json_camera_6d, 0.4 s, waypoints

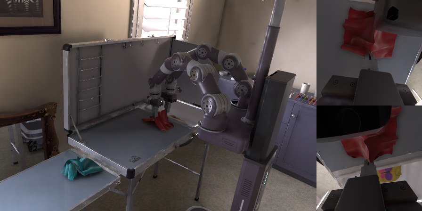R 57 33 1831, -12 93 36, -76 -32 57, 2. L -20 57 1749, -1 88 47, 76 31 -57, 3. Base. Camera 1580, 11 -92 -37
{"right": {"position": [0.057, 0.033, 1.831], "rotation": [-0.644, 0.206, -0.737, -0.756, -0.317, 0.572], "gripper": 0.002}, "left": {"position": [-0.020, 0.057, 1.749], "rotation": [0.651, -0.352, 0.673, 0.759, 0.310, -0.572], "gripper": 0.003}, "base": [0.000, 0.000, 0.000]}

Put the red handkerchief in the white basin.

{"right": {"position": [0.075, -0.022, 1.804], "rotation": [-0.622, 0.221, -0.751, -0.776, -0.306, 0.552], "gripper": 0.000}, "left": {"position": [0.002, 0.002, 1.721], "rotation": [0.627, -0.362, 0.690, 0.779, 0.301, -0.550], "gripper": 0.002}, "base": [0.000, 0.000, 0.000]}
